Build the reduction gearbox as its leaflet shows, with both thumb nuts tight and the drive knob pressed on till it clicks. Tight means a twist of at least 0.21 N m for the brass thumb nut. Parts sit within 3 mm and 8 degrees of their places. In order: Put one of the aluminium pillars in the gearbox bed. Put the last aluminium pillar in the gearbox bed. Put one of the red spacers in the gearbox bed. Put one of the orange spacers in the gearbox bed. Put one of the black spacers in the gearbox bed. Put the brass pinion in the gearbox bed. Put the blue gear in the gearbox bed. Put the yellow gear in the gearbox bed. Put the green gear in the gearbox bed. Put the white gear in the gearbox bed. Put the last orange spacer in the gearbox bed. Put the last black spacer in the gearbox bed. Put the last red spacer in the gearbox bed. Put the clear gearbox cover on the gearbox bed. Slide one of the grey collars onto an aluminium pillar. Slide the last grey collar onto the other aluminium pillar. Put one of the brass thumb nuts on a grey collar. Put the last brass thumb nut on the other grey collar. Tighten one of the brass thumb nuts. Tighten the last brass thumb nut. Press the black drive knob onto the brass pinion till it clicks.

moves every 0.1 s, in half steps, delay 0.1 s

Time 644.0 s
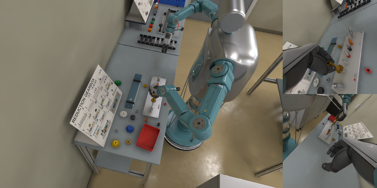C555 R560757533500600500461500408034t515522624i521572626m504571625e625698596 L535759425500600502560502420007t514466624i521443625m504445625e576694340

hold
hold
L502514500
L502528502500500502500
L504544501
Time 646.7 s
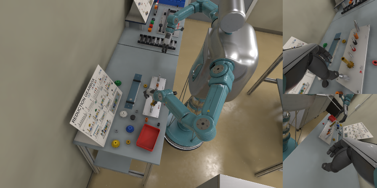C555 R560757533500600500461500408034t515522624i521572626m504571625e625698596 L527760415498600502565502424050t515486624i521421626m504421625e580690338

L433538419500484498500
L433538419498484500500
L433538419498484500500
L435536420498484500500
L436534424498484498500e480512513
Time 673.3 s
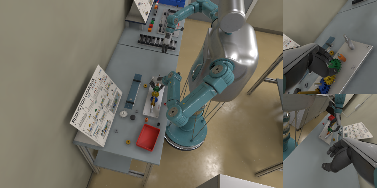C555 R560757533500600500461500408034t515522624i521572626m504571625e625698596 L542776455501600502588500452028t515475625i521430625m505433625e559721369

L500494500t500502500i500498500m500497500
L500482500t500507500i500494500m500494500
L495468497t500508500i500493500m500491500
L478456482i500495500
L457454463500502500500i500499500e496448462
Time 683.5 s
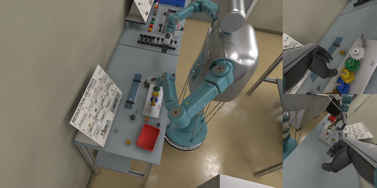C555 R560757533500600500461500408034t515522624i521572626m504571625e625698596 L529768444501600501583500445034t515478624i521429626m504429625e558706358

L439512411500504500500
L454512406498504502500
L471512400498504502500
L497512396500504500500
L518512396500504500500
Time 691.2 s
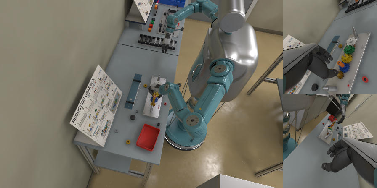C555 R560757533500600500461500408034t515522624i521572626m504571625e625698596 L537762428502600503574501433035t515479624i521429625m504429625e573693341

L516492396498494500500
L516496396498494500500
L514504398496494501500
L512526407
L511550420498496498500
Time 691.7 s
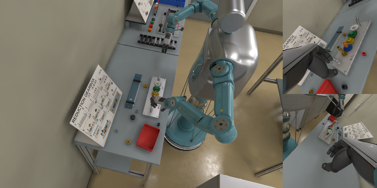C555 R560757533500600500461500408034t515522624i521572626m504571625e625698596 L541760400500600501578500437034t515478624i521429625m504429625e597678332

L508574443
L503584469
L502572489
L502548498
L500524502
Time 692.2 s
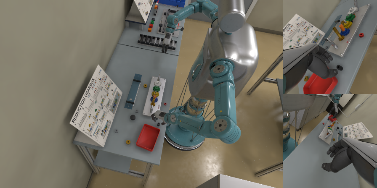C555 R560757533500600500461500408034t515522624i521572626m504571625e625698596 L543777387501600500579499438034t515478624i521429625m504429625e596680332

hold
L500500500
hold
L500502500t500498500i500502500m500502500
L500512502500500502500t500495500i500504500m500505500
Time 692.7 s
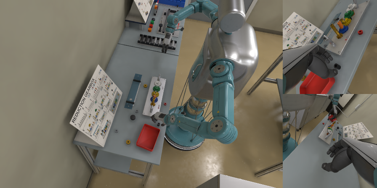C555 R560757533500600500461500408034t515522624i521572626m504571625e625698596 L543780387501600500579499438034t515478624i521429625m504429625e595682332

L500524502i500504500
L498528500500500502500t500496500i500504500m500505500
L498528500t500497500i500504500m500505500
L500518500t500497500i500504500m500505500
Lt500497500i500504500m500505500
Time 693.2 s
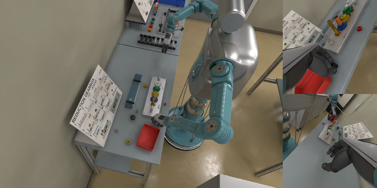C555 R560757533500600500461500408034t515522624i521572626m504571625e625698596 L543786388500600500579500438022t515472624i521435625m504436625e592685333

L500502500t500497500i500504500m500505500
Lt500497500i500504500m500505500
Lt500496500i500505500m500505500
Lt500496500i500505500m500505500
Lt500501500i500499500m500505500
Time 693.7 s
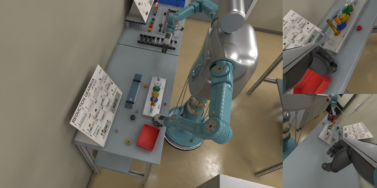C555 R560757533500600500461500408034t515522624i521572626m504571625e625698596 L543787388500600500579500438012t515469624i521440626m504443625e591685333

Li500499500m500505500
Lt500496499i500504499m500500499
L500498500t500491498i500507498m500500499
L500482500t500493499i500506499
L500460502t501496499i499504499
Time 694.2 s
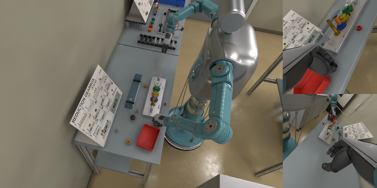C555 R560757533500600500461500408034t515522624i521572626m504571625e625698596 L543786388500600500579500438009t515468624i522441626m504447625e591685333

L500430508
L496410519i499505498e541468491
L494410546500500500500t501496499e524482497
L489424572t501494499
L486448591
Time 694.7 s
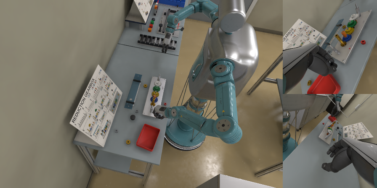C555 R560757533500600500461500408034t515522624i521572626m504571625e625698596 L542767395499600500579501439009t515468624i521441626m504447625e599679331

L482470602t501493499i500506499
L479482609t501493498i500506498
L484488612t501493498i500507498
L488490611t502492497i499508497m501501499
L492490612t502492498e395544571
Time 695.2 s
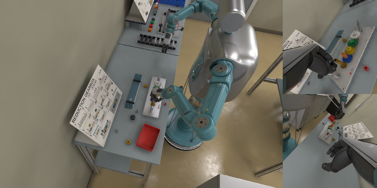C555 R560757533500600500461500408034t515522624i521572626m504571625e625698596 L538760422500600500579500439009t515467624i522441626m504447625e579688338

L499490613e398540584
L502492612e406538595
L508492611
L513490612
L517490611
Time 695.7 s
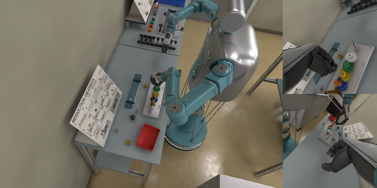C555 R560757533500600500461500408034t515522624i521572626m504571625e625698596 L539757452500600500579500439008t515467624i521441626m505447624e553699361

L520490610e449526620
L522492608e460518622
L521494602e472514615
L514506573
L509518539
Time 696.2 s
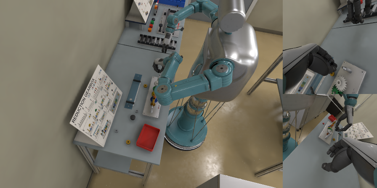C555 R560757533500600500461500408034t515522624i521572626m504571625e625698596 L544756480500600500579500439008t515467624i521441626m505447624e541706392

L503518514
hold
hold
Lm499500501
B500502500
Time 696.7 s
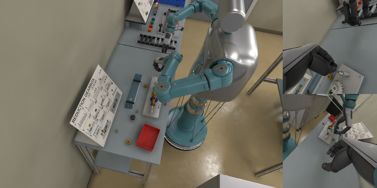C555 R560757533500600500461500408034t515522624i521572626m504571625e625698596 L544758483499600500579500439008t515467624i521441626m505447624e541708397

B499509500
B498522500
B497537500
B496549500
B496555500
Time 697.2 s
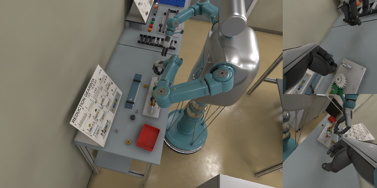C555 R559758522500600500461500408034t515522624i521572626m504571625e624698587 L543758472499600500579500439008t515467624i521441626m504447625e540708388

B496554500
B496549500
B497539500
B498525499
B499510500
